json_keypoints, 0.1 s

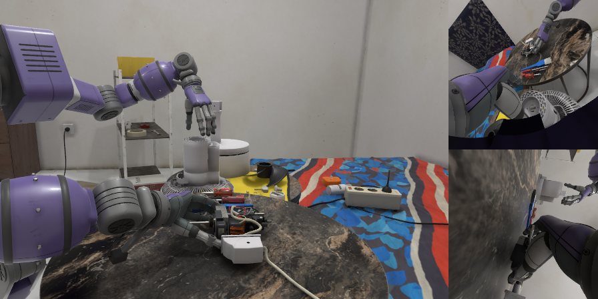R 581 341 70, 64 63 -45, -70 72 1, 95, tips 15 -8 124, 21 102 126, 4 102 125, -12 103 122. L 272 615 206, 1 1 -100, -93 37 -1, 96, tips 15 12 123, 21 -106 124, 4 -106 125, -13 -107 122. Camera 960 -124 375, -60 77 -23, 79 62 2
{"right": {"points": [505.2, 265.5, 123.6, 621.7, 299.8, 69.2, 541.3, 382.0, 70.5], "thumb": [15.3, -8.1, 124.0], "index": [21.1, 101.9, 125.5], "middle": [4.0, 101.9, 125.3], "ring": [-12.5, 102.7, 121.7]}, "left": {"points": [270.6, 613.8, 325.9, 217.8, 635.8, 205.5, 325.7, 593.3, 206.3], "thumb": [15.0, 12.0, 123.1], "index": [21.1, -105.7, 124.2], "middle": [4.0, -106.2, 125.3], "ring": [-12.5, -106.9, 121.5]}}

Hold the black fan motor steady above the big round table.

{"right": {"points": [505.1, 265.5, 123.7, 621.7, 299.7, 69.3, 541.2, 382.0, 70.5], "thumb": [15.1, -8.5, 123.8], "index": [21.1, 101.9, 125.3], "ring": [-12.5, 102.7, 121.6]}, "left": {"points": [270.6, 613.4, 326.0, 217.7, 635.5, 205.7, 325.6, 593.0, 206.3]}}
